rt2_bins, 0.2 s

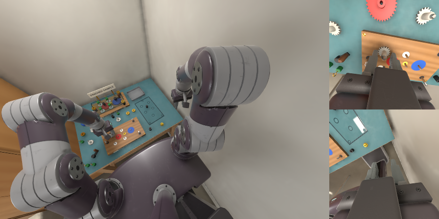R 249 -296 245, 0 -1 -100, -30 -95 1, 36. L 404 138 55, 1 0 -100, -1 -100 0, 34. Base. Camera 0 -37 766, 44 -28 -85, -54 -84 0

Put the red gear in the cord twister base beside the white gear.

0 128 128 128 128 128 128 159 135 129 140 128 128 128 163 128 128 128
